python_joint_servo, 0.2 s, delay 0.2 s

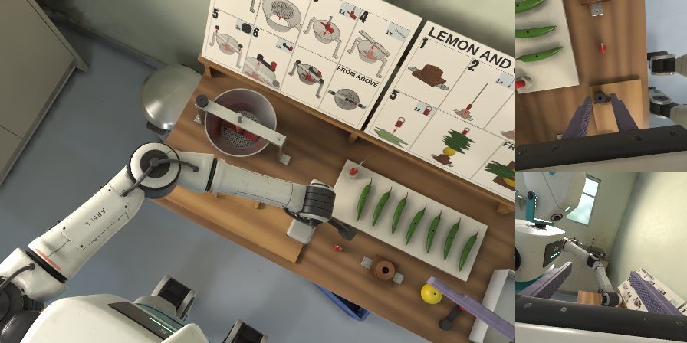R joints 23 55 29 107 -36 91 -43, 330 -268 1265, 9 99 -7, 98 -8 16, 128. L joints 79 -7 -99 64 -97 78 -14, 457 -87 802, 0 0 -100, -100 -7 0, 42. Torso joints 364. Base. Camera 283 -59 1915, 19 11 -97, 51 -86 0
right.servo_j([0.396, 0.967, 0.507, 1.875, -0.635, 1.593, -0.747])
right.gripper.move(0.128)
left.servo_j([1.373, -0.117, -1.734, 1.118, -1.691, 1.365, -0.236])
left.gripper.move(0.042)
torso.move(0.364)
base.move(0.000, 0.000, 0.000)

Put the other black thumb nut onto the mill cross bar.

left.servo_j([1.355, -0.131, -1.743, 1.083, -1.697, 1.349, -0.254])
